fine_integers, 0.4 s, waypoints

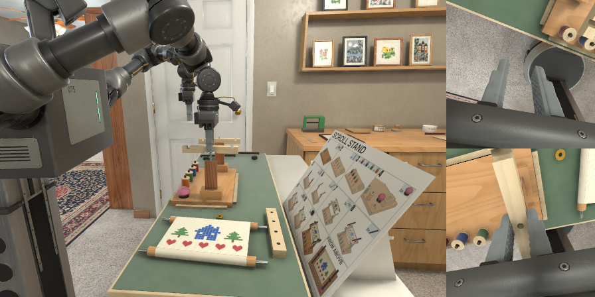R 491 24 212, 1 0 -100, -15 -99 0, 17. L 401 401 264, 0 0 -100, 0 -100 0, 28. Base. Camera 490 -741 399, 5 97 -24, 100 -6 -1
49129,2446,21159,-31299,2322,-114,1731,40061,40064,26444,-31395,72,-38,2831,0,0,0

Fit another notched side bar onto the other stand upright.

48963,2491,20123,-31343,2327,-543,0,40040,40042,26457,-31376,82,-41,2831,1,2,3
